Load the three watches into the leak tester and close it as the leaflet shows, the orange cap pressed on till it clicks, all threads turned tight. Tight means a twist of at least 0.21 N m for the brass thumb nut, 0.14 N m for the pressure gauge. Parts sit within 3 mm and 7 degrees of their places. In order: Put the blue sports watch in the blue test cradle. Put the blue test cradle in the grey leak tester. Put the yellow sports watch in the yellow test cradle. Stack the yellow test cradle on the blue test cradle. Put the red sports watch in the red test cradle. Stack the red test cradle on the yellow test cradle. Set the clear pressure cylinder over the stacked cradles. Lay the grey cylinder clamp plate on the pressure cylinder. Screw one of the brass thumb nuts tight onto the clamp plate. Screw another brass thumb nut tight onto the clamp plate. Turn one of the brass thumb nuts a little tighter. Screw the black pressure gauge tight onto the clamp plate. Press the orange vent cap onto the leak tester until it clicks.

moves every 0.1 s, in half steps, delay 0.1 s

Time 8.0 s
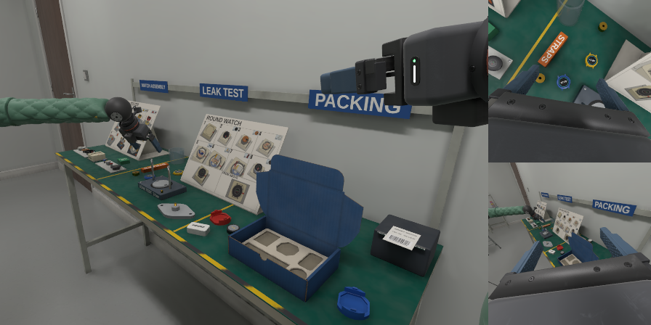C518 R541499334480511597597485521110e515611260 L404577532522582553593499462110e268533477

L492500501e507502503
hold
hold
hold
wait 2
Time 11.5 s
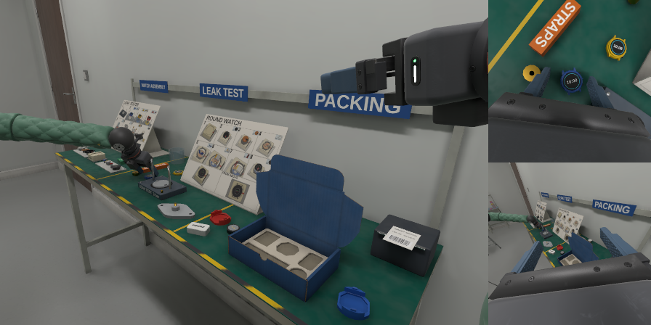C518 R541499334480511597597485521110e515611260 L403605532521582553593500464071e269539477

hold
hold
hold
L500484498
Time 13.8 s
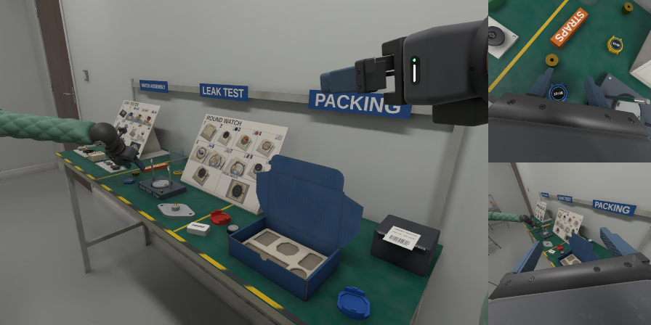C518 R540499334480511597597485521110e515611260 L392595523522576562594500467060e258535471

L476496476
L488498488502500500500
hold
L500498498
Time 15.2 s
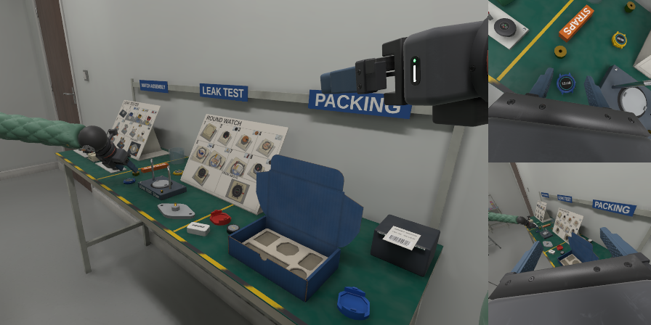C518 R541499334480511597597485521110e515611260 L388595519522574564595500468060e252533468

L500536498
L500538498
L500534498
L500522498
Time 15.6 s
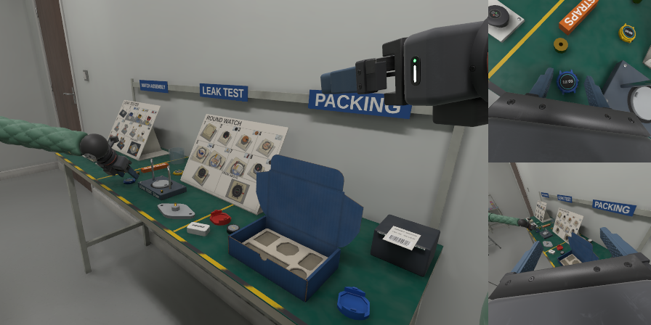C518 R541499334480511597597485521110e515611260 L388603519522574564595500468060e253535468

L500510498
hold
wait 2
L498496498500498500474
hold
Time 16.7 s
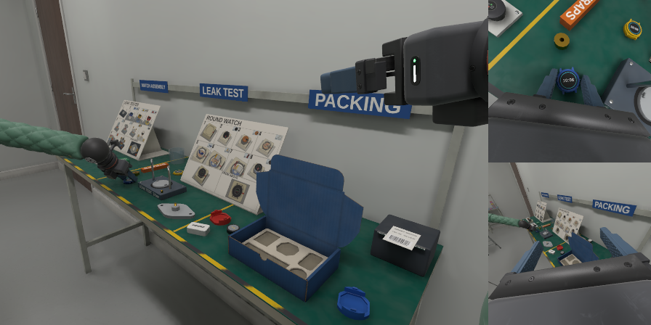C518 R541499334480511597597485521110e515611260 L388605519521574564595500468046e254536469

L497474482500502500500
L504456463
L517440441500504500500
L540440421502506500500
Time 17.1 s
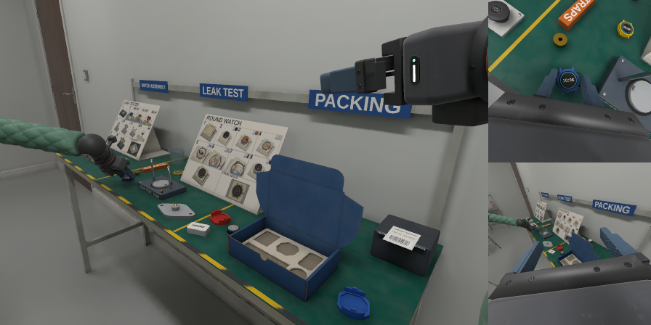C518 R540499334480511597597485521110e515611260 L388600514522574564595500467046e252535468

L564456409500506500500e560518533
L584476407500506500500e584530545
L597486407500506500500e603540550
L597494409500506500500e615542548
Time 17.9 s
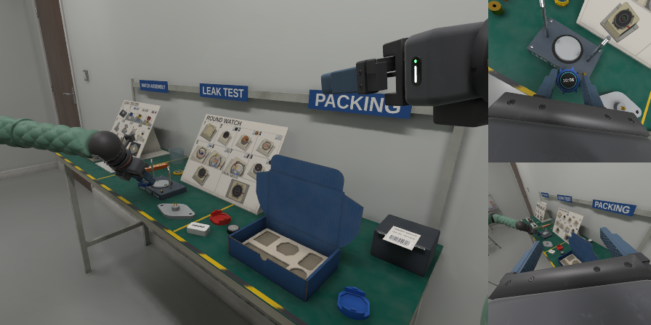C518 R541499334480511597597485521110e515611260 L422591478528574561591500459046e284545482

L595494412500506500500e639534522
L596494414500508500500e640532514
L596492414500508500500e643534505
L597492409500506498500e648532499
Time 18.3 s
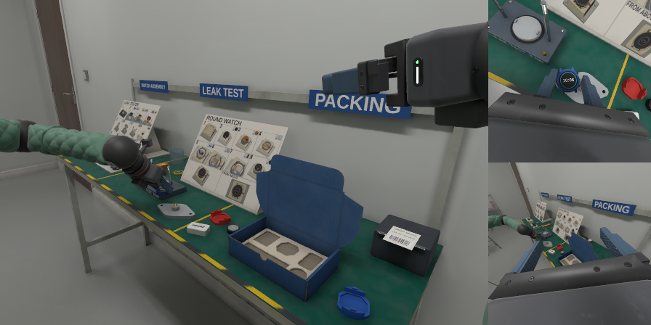C518 R541499334480511597597485521110e515611260 L442590460530574560589500455046e312553486

L597492409500506498500e645522493
L595494412500508500500e647474497
L595492412500508500500e654420500
L597492411500506500500e655410493
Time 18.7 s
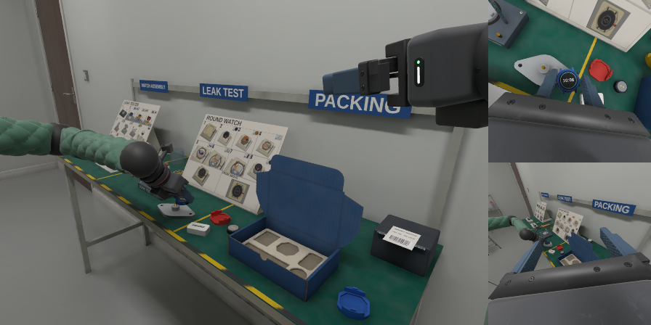C518 R541500334480511597597485521110e515611260 L463590441533574559587501451046e342555486

L595492412498506500500e650420478
L593494412498506500500e640448465
L593492412500506498500e635458456
L595492410500508498500e633462446
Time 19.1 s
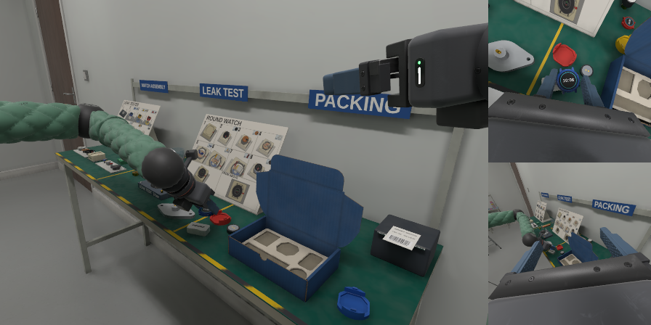C518 R541500334480511597597485521110e516611260 L483589423535574557585501447046e372538482

L597492411500508498500e628472439
L597492411498508500500e617494435
L595494412498506500500e610508430
L595492410500506498500e607506424
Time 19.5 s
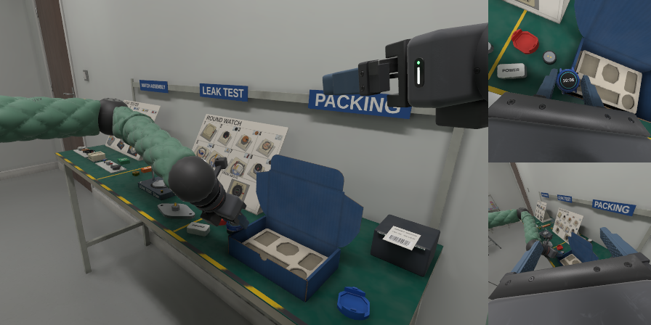C518 R541500334480511597597485521110e516611260 L503588405538574555582501443046e398532471

L593492412500508498500e597510424
L595490412500508498500e594512418
L594492414500506498500e590512415
L593492412500506498500e589504409
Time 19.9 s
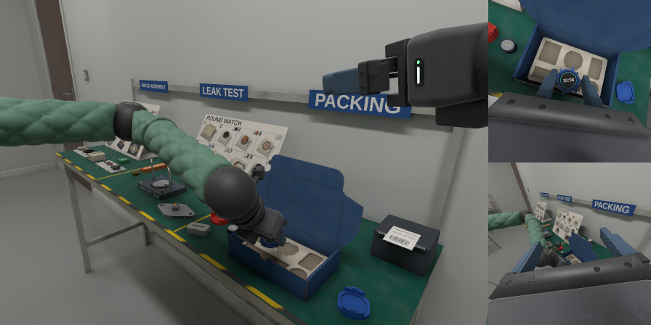C518 R541499334480511597597485521110e516611260 L523587387540574554580500440046e418533455

L595492412500508500500
L596496416500508500500
L600506419500508498500
L593522438500506498500
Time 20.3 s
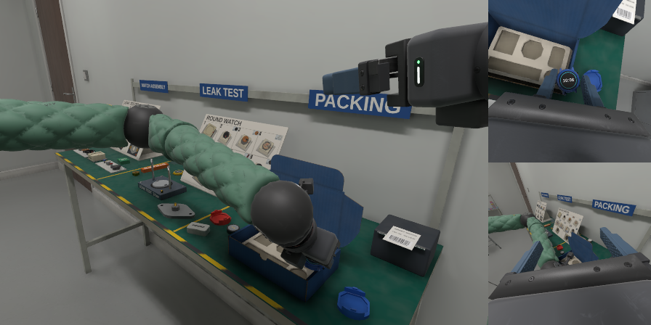C518 R541500334480511597597485521110e516611260 L544587369542574552577501436046e435533437

L585544464500506498500
L564550492500506498500
L540544508
L516526514
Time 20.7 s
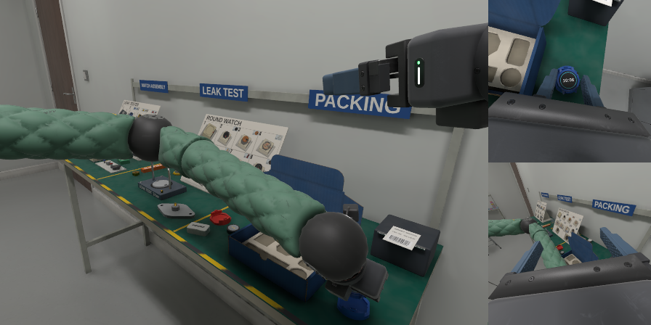C518 R541500334480511597597485521110e516611261 L560596362544574550575501433046e444537422

hold
hold
hold
hold
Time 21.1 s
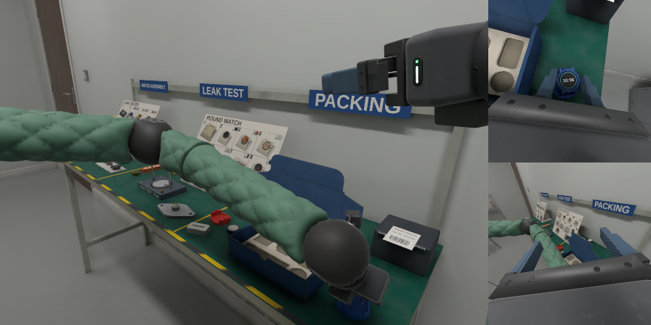C518 R541499334480511597597485521110e516611260 L561598363545574550574500433046e444539421

hold
L496498501
L494498503
hold
hold
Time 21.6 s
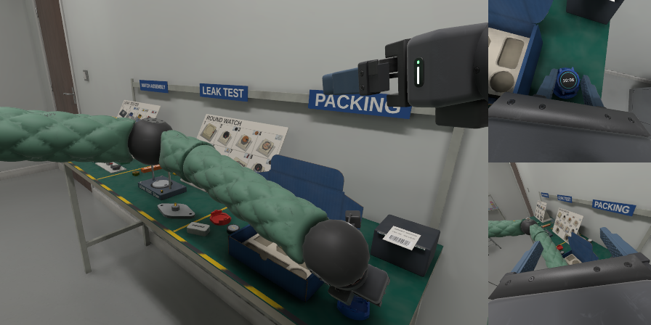C518 R541500334480511597597485521110e516611260 L561598363545574550574500433046e444539421

hold
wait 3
L494502499500498500500
L493508497498496500500
L493514497
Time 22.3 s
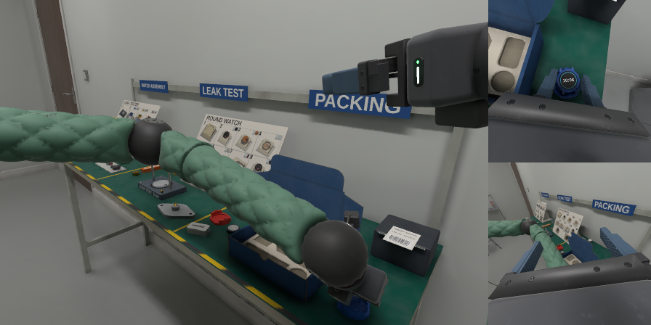C518 R541499334480511597597485521110e516611260 L561599364544574550575500434046e444540421

L496516499500498500500
L498516500
L498512500
L498508498
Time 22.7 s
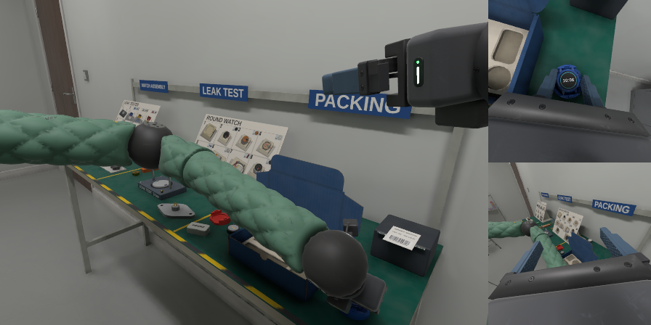C518 R541500334480511597597485521110e516611260 L561603364543574551576500435046e444542420

L496504499
hold
L498498500
hold
hold
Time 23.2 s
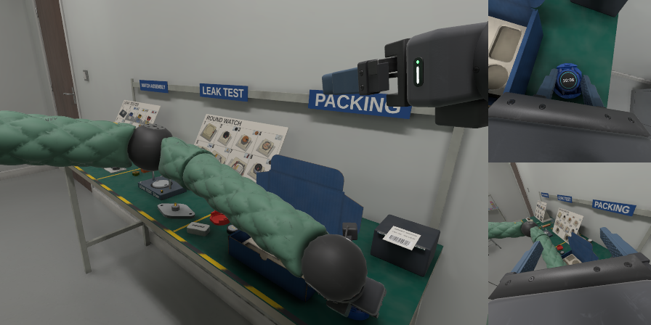C518 R541499334480511597597485521110e516611260 L561605363544574551576500435046e444543420

hold
L496496501500500498534
hold
hold
hold
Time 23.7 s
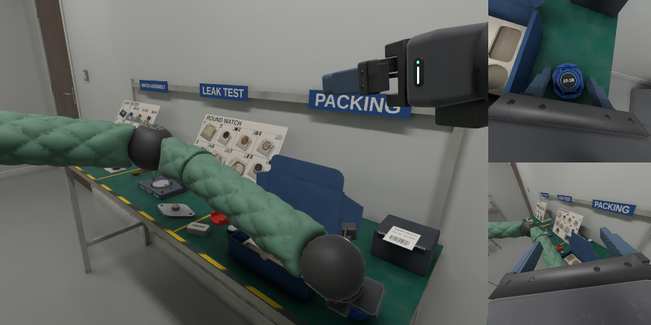C518 R541499334480511597597485521110e516611260 L560605364544574551576499435079e444543420

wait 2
L498488498
L498474498
L498468498498514502500
L499474496495534507500
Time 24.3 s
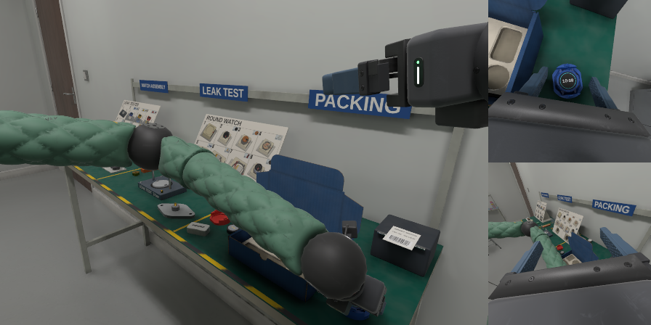C518 R541500334480511597597485521110e516611260 L560603363544574551576500435080e444542421

L501484496491552509500
L501488492490564512500
L501488492492572515500
L498486490492574515500
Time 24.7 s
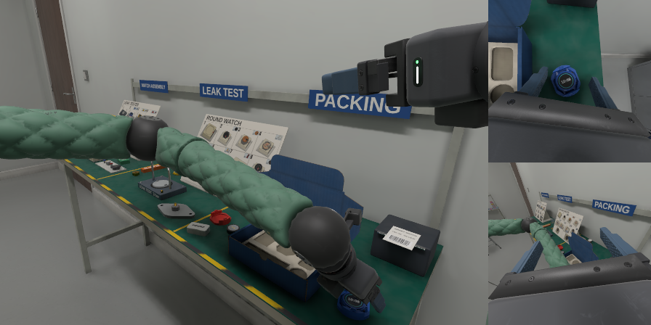C518 R541499334480511597597485521110e516611261 L561599362553579531551500414080e439539430

L498486490495576517500
L495486493497576519500
L495488495501572516500
L494488499500566514500
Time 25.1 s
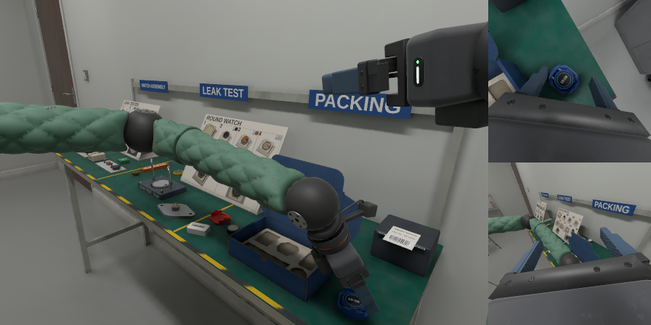C518 R541499334480511597597485521110e516611260 L561597360550587500500501400080e434536438

L494490501502554512500
L495490509501534508500
L497492509501518504500
L497494507
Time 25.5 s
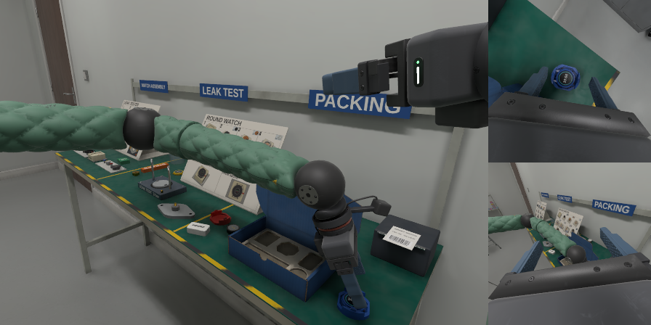C518 R541500334480511597597485521110e516611260 L560596361540590484463500407080e433535439

hold
hold
hold
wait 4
L498510500
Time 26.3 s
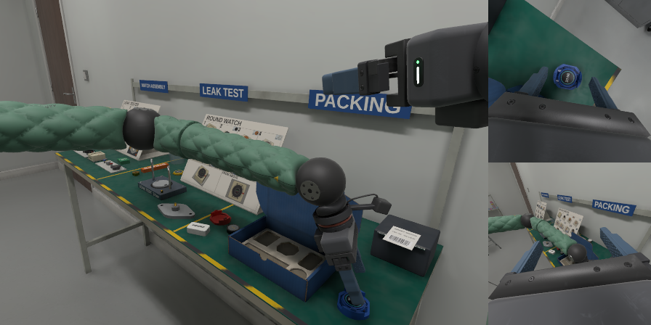C518 R541499334480511597597485521110e516611260 L560595362539591483461500408080e433535439

L498524500
L498538498
L496542499
L496536499
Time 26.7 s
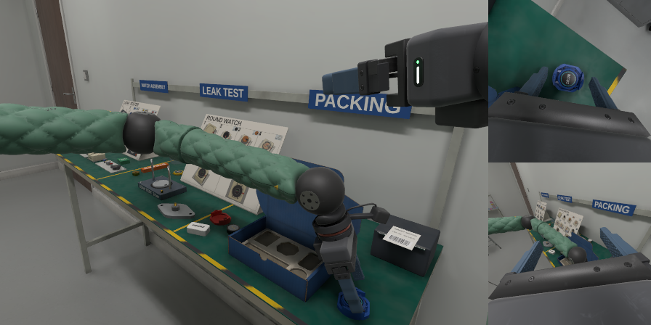C518 R541499334480511597597485521110e516611260 L561602361539591483461499408080e433538439

L496520501
L498508500
hold
hold
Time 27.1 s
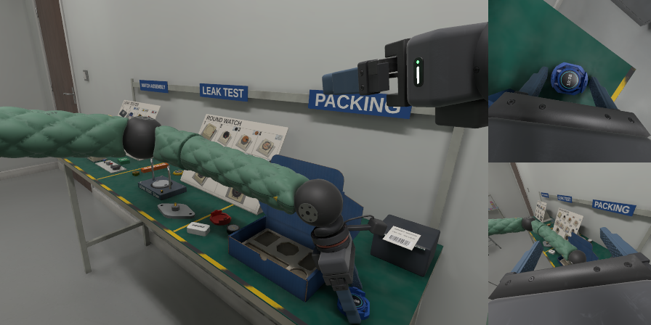C518 R541499334480511597597485521110e516611260 L560606362539591483461500408080e433541438

hold
hold
L496496499502500500474
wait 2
L498496500
L498494500
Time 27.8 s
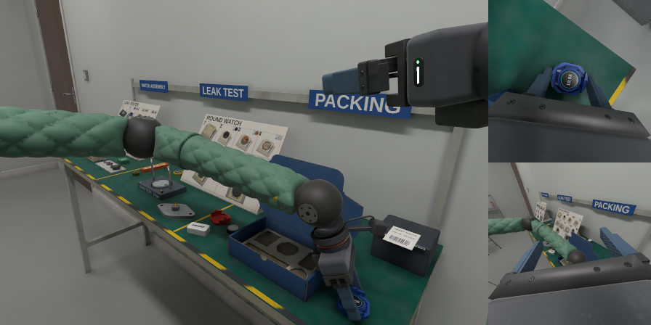C518 R541499334480511597597485521110e516611260 L560606361539591484461500408065e433541438

L498480500
L496460501500498500500
L491428506500492500500e503462504
L484406513500486500500
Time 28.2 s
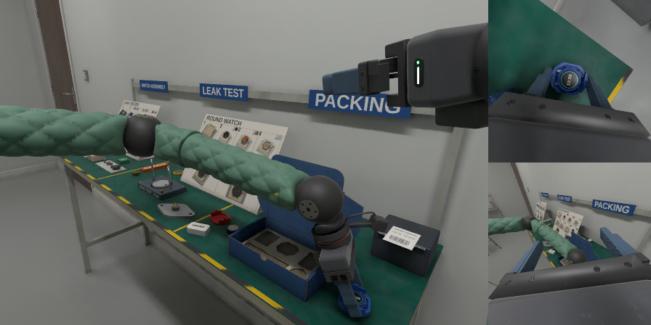C518 R541500334480511597597485521110e516611260 L560603362539591484461500408065e433539439

L464398530500482500500
L445406547500480500500
L425436565498480500500
L411464577498480500500
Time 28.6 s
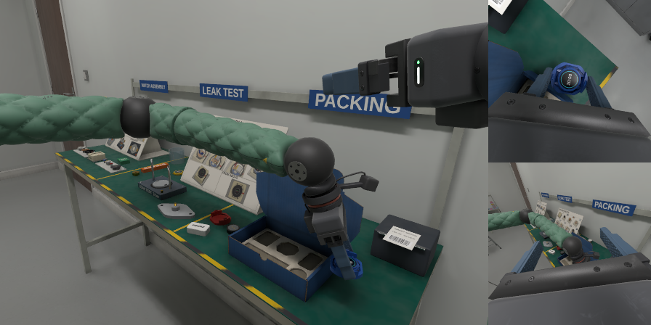C518 R541499334480510597597485521110e516611260 L554584367541591489472501404065e428527446

L404488582500480500500
L402496585500480500500
L400500585500480502500
L402502583500480502500e415500560
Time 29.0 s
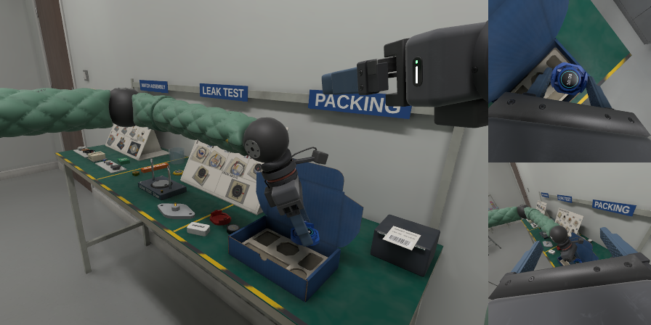C518 R541499334480511597597485521110e516611260 L536580384543590494486500401065e411523462

L402502583500480502500e412498557
L402502583500480500500e409498553
L402502585500480500500
L400500585500478502500
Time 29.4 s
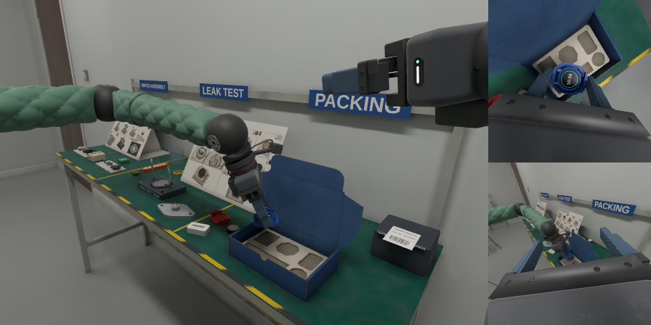C518 R541499334480511597597485521110e515611260 L516580400543590500500500400065e391522475

L404496582500480502500
L402498583500480500500e399500537
L402500583500480500500e394498533
L402500583500480500500
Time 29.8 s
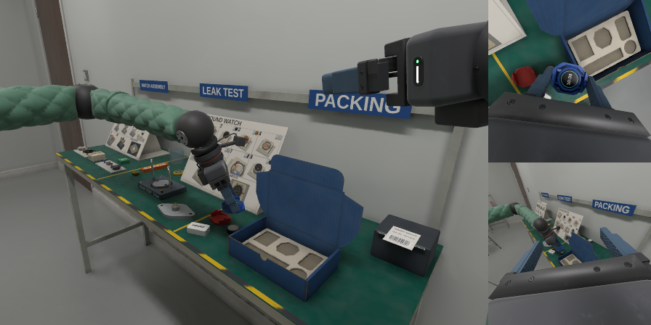C518 R541499334480511597597485521110e516611260 L496581418542590506515500401065e369522485

L402500585500480502500
L402500583500480502500e393506517
L402498583500478500500e389498514
L400498583500478500500e388502508
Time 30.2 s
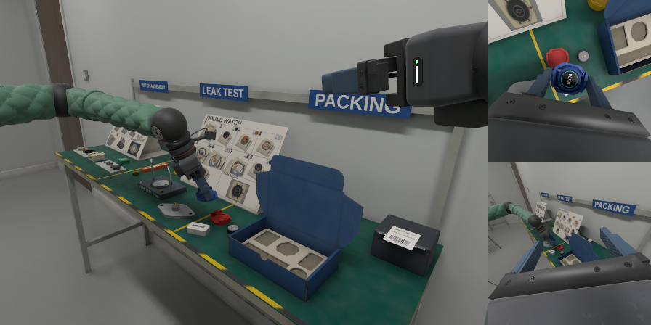C518 R541499334480511597597485521110e516611260 L477581435540591512529500404065e345522490

Re498504502 L400502585500480500500e385506504
L402496585500480500500e388500498
L400502585500478500500e386500494
L404498580500480500500e393500489
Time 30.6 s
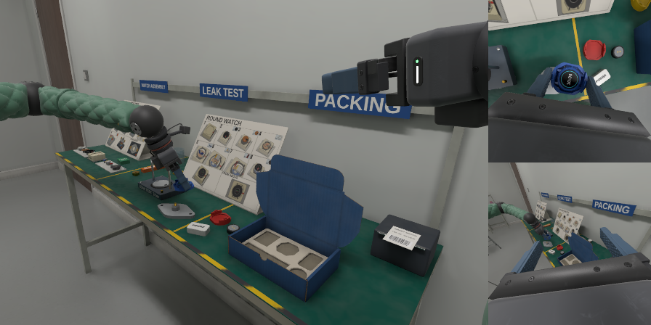C518 R541500334480511597597485521110e515611260 L457581453538591518543500410065e320521491

L402498583500480500500
L402498583500480502500
L402502583500480502500e399506476
L408504584500480500500e411500474
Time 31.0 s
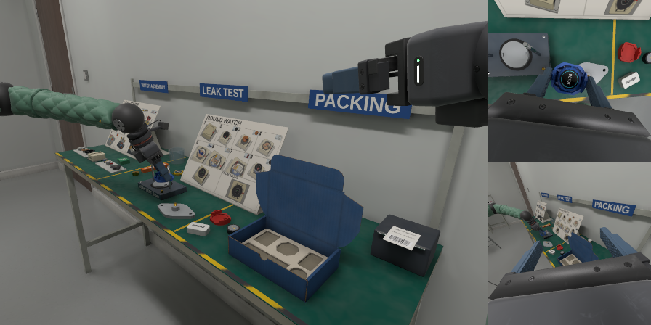C518 R541499334480511597597485521110e516612260 L437582470535591523556500417065e295522488

L424516595500478500500e427502477
L451534599500480500500e466510487
L487544593502482500500
L513550579502484500500
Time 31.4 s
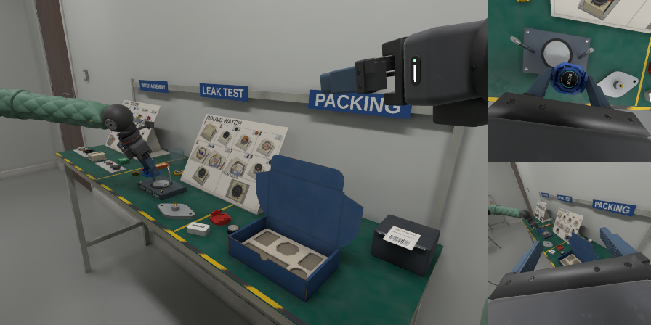C518 R540499334480511598597485521110e515611260 L422585489532591528567499426065e280522483

L525536553502488500500
L521524527
L512508510502498500500
hold
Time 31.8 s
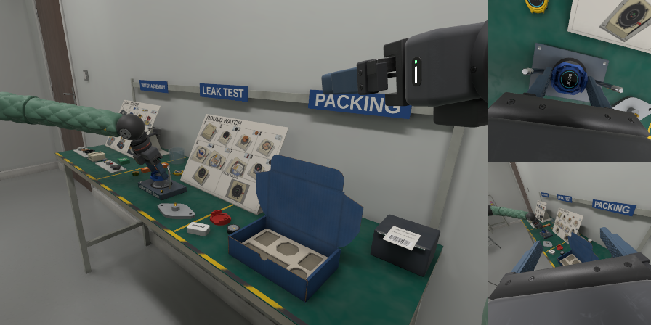C518 R541499334480511597597485521110e516611260 L425594501529591531573500432065e284525484

hold
hold
hold
hold
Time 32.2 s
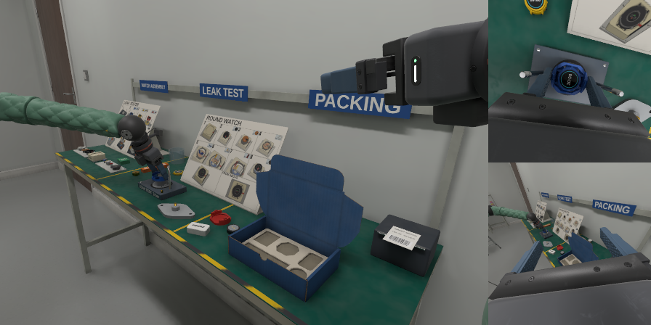C518 R541499334480511597597485521110e516611260 L426595502529590531573500432065e285525484

L502498498
L501496496
L501496496
hold
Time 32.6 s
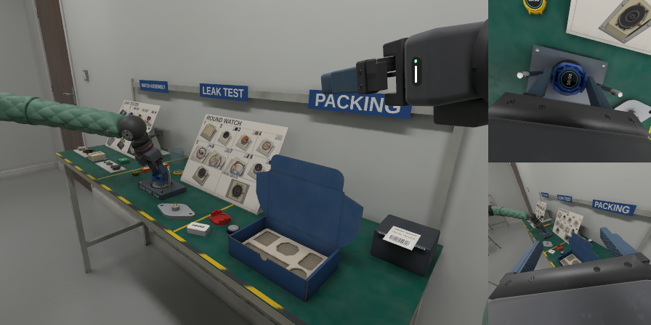C518 R541499334480511597597485521110e516611260 L426595501529591531573500432065e285526485

hold
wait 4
L498506498
L498516498
L498518498
